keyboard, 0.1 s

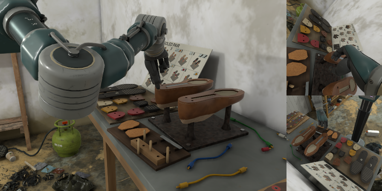R 45 220 790, 23 97 11, -3 -11 99, 28, tips 14 25 125, 23 68 125, 6 68 126, -9 40 66, -21 39 59. Base. Camera 1226, 0 32 95, 100 0 0

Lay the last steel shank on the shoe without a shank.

> a6 f9 s14 e6 j1 x1
